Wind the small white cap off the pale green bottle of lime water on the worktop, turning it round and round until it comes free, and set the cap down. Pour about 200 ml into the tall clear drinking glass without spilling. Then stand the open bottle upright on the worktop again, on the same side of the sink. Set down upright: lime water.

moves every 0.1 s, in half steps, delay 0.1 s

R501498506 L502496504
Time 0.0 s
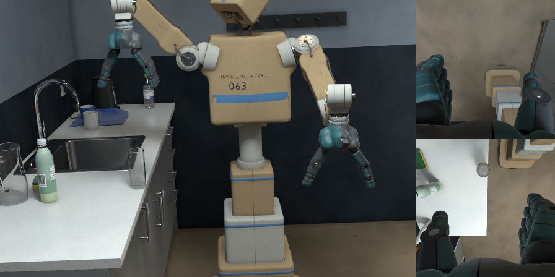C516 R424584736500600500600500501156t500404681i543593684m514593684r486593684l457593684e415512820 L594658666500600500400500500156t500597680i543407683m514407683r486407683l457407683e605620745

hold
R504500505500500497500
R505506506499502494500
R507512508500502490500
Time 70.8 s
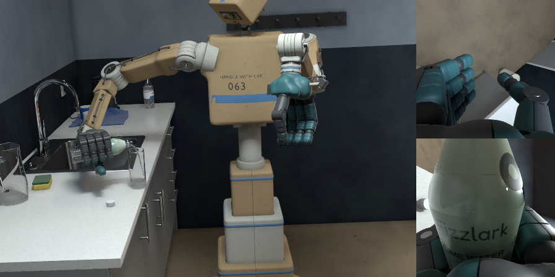C516 R392648727536500407496400498011t500435680i543472643m514472643r486472643l457472643e391598854 L552613640492593464447466422049t500539680i543465684m514465684r486465684l457465684e582591733

R503492502
R502490504500500503500
hold
hold
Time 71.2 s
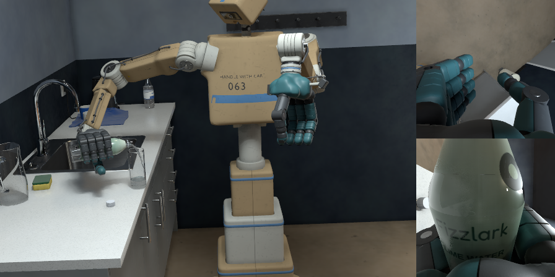C516 R392648728536500407497400498011t500435680i543472643m514472643r486472643l457472643e391597854 L552613640492593464447466422049t500539680i543465684m514465684r486465684l457465684e582591733

R505492504500500503500
R505490504
hold
R503492502500500503500
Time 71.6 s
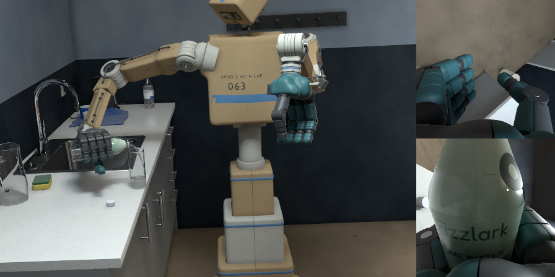C516 R392647728536500407498400499011t500435680i543472643m514472643r486472643l457472643e391597854 L552613640492593464447466422049t500539680i543465684m514465684r486465684l457465684e582591733

R503492502
hold
hold
hold
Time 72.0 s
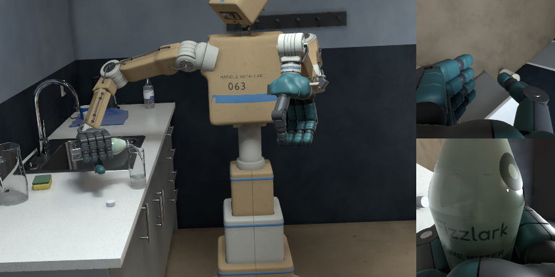C516 R392647727536500407499400500011t500435680i543472643m514472643r486472643l457472643e391597854 L552613640492593464447466422049t500539680i543465684m514465684r486465684l457465684e582591733

hold
hold
hold
hold
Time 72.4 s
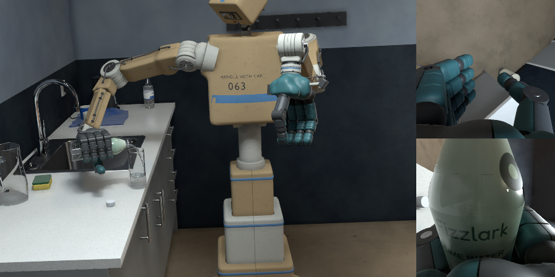C516 R392647727536500407499400500011t500435680i543472643m514472643r486472643l457472643e391597854 L552613640492593464447466422049t500539680i543465684m514465684r486465684l457465684e582591733

hold
hold
hold
hold
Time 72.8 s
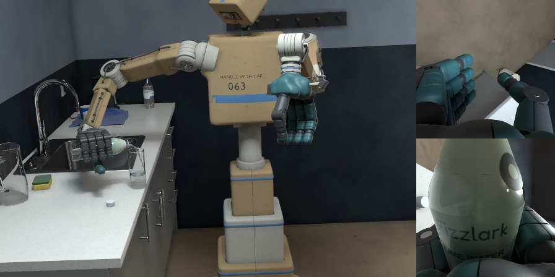C516 R392647727536500407499400500011t500435680i543472643m514472643r486472643l457472643e391597854 L552613640492593464447466422049t500539680i543465684m514465684r486465684l457465684e582591733

hold
hold
hold
hold
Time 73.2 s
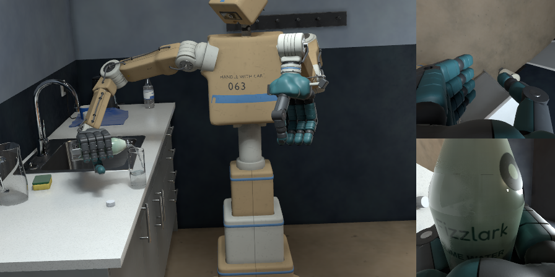C516 R392647727536500407499400500011t500435680i543472643m514472643r486472643l457472643e391597854 L552613640492593464447466422049t500539680i543465684m514465684r486465684l457465684e582591733

hold
hold
hold
hold
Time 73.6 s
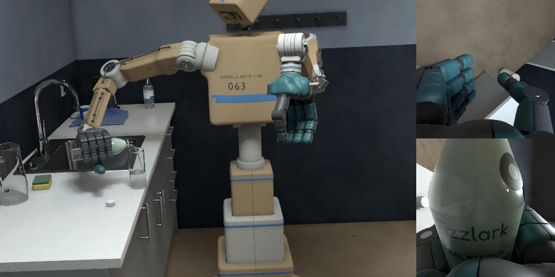C516 R392647727536500407499400500011t500435680i543472643m514472643r486472643l457472643e391597854 L552613640492593464447466422049t500539680i543465684m514465684r486465684l457465684e582591733

hold
hold
hold
hold
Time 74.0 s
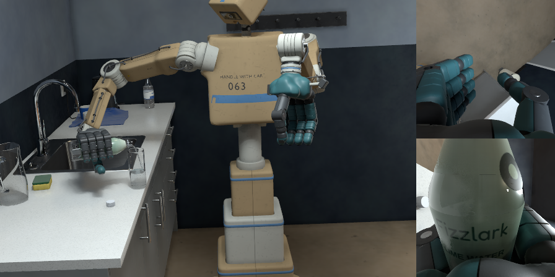C516 R392647727536500407499400500011t500435680i543472643m514472643r486472643l457472643e391597854 L552613640492593464447466422049t500539680i543465684m514465684r486465684l457465684e582591733

R502492504502500504500
hold
R505490504500500503500
hold
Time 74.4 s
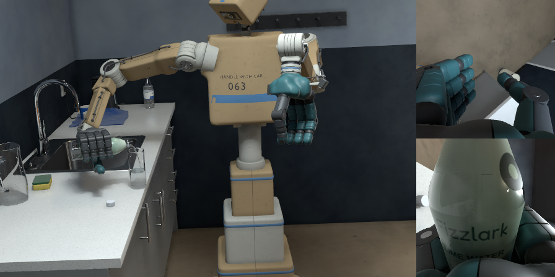C516 R392647728536501407501400500011t500435680i543472643m514472643r486472643l457472643e390595853 L552613640492593464447466422049t500539680i543465684m514465684r486465684l457465684e582591733

hold
hold
hold
hold
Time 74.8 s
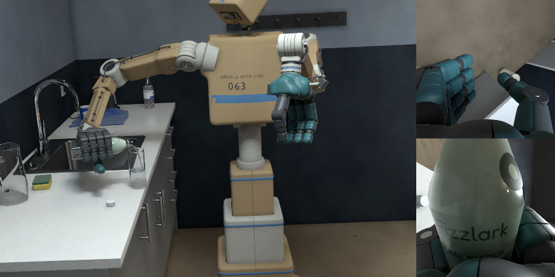C516 R393646728536500407501400500011t500435680i543472643m514472643r486472643l457472643e390595853 L552613640492593464447466422049t500539680i543465684m514465684r486465684l457465684e582591733

hold
hold
hold
hold
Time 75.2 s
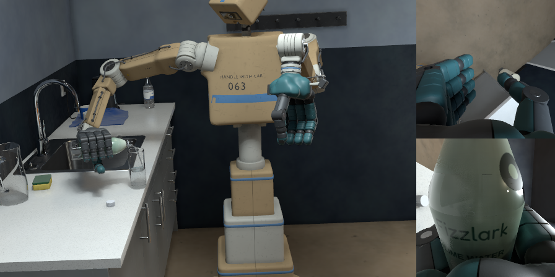C516 R393646728536500407501400500011t500435680i543472643m514472643r486472643l457472643e390595853 L552613640492593464447466422049t500539680i543465684m514465684r486465684l457465684e582591733

hold
hold
hold
hold
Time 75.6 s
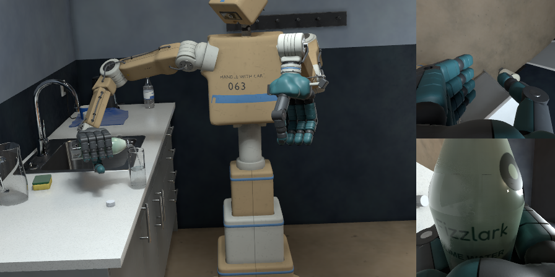C516 R393646728536500407501400500011t500435680i543472643m514472643r486472643l457472643e390595853 L552613640492593464447466422049t500539680i543465684m514465684r486465684l457465684e582591733

hold
hold
hold
hold
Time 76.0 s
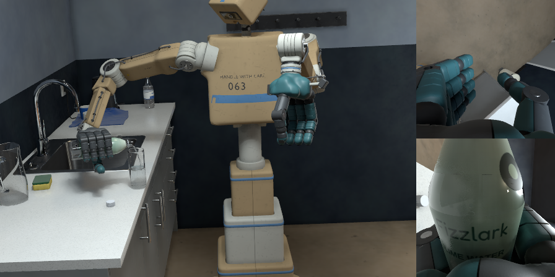C516 R393646728536500407501400500011t500435680i543472643m514472643r486472643l457472643e390595853 L552613640492593464447466422049t500539680i543465684m514465684r486465684l457465684e582591733

hold
hold
hold
hold
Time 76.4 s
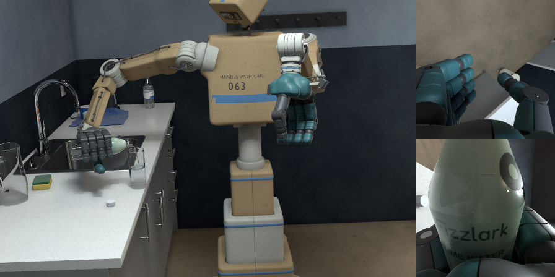C516 R393646728536500407501400500011t500435680i543472643m514472643r486472643l457472643e390595853 L552613640492593464447466422049t500539680i543465684m514465684r486465684l457465684e582591733

R502496504
R502508504506500489500
R502520504511500476500
R503524502512500467500
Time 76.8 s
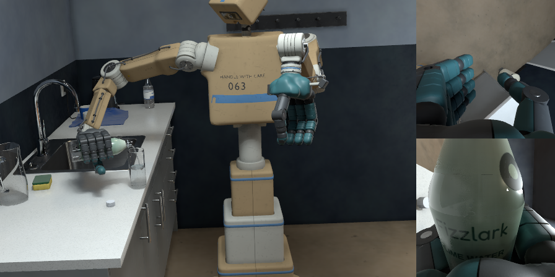C516 R392649728536501407492400496011t500435680i543472643m514472643r486472643l457472643e392600854 L552613640492593464447466422049t500539680i543465684m514465684r486465684l457465684e582591733

R502522501512500467500
R502522501514500468500
R502518504513500472500
R504508505509500484500
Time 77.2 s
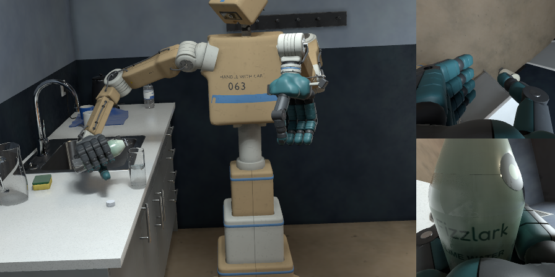C516 R392655727536500407468406488011t500435680i543472643m514472643r486472643l457472643e394608854 L552613640492593464447466422049t500539680i543465684m514465684r486465684l457465684e582591733

hold
R503494502503500500500
R503494502502500501500
hold
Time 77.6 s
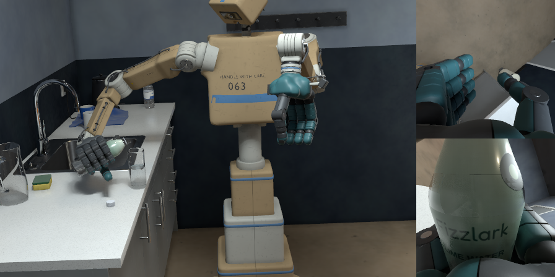C516 R392656727536501407465407486011t500435680i543472643m514472643r486472643l457472643e394608854 L552613640492593464447466422049t500539680i543465684m514465684r486465684l457465684e582591733

hold
hold
hold
hold
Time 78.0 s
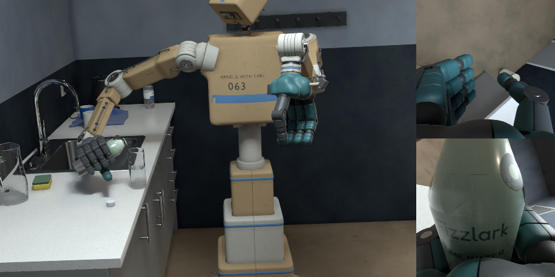C516 R392656727536501407466407486011t500435680i543472643m514472643r486472643l457472643e394608854 L552613640492593464447466422049t500539680i543465684m514465684r486465684l457465684e582591733

hold
hold
hold
hold
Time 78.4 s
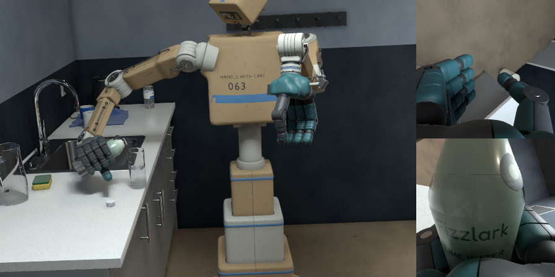C516 R392656727536501407466407486011t500435680i543472643m514472643r486472643l457472643e394608854 L552613640492593464447466422049t500539680i543465684m514465684r486465684l457465684e582591733

hold
hold
hold
hold
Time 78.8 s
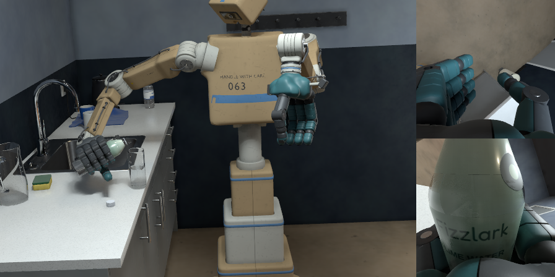C516 R392656727536501407466407486011t500435680i543472643m514472643r486472643l457472643e394608854 L552613640492593464447466422049t500539680i543465684m514465684r486465684l457465684e582591733

hold
hold
hold
hold
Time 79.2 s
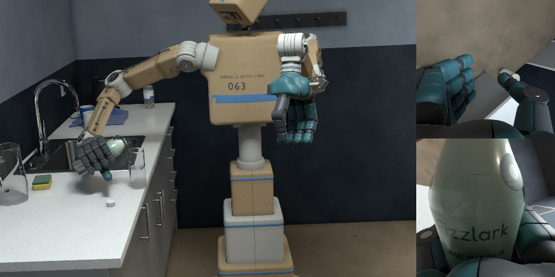C516 R392656727536501407466407486011t500435680i543472643m514472643r486472643l457472643e394608854 L552613640492593464447466422049t500539680i543465684m514465684r486465684l457465684e582591733

hold
hold
hold
hold
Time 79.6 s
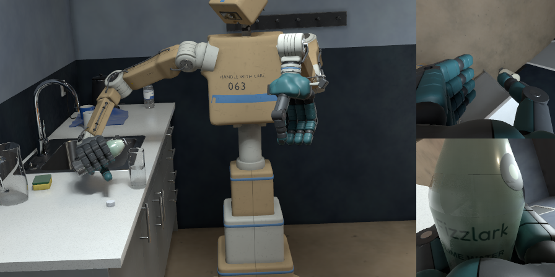C516 R392656727536501407466407486011t500435680i543472643m514472643r486472643l457472643e394608854 L552613640492593464447466422049t500539680i543465684m514465684r486465684l457465684e582591733

hold
hold
R503498502502500497500
R503500502504500491500
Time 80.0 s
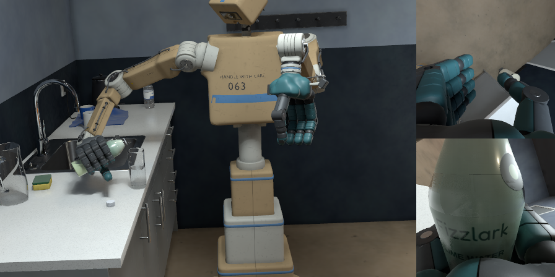C516 R392656727536501407464408486011t500435680i543472643m514472643r486472643l457472643e395608854 L552613640492593464447466422049t500539680i543465684m514465684r486465684l457465684e582591733

R503506502506500482500
R502510501509500474500
R500512500512502467500
R496510499515502464500
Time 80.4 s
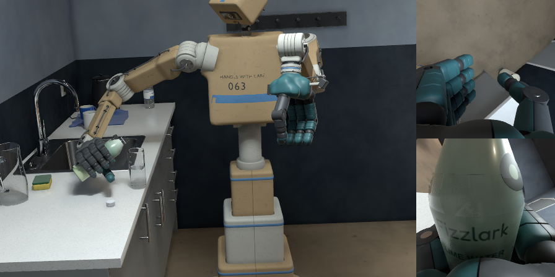C516 R392659727536500407447417480011t500435680i543472643m514472643r486472643l457472643e396613854 L552613640492593464447466422049t500539680i543465684m514465684r486465684l457465684e582591733

R494506495514502461500
R490504493514504461500
R486500489514504461500
R481498488514504461500
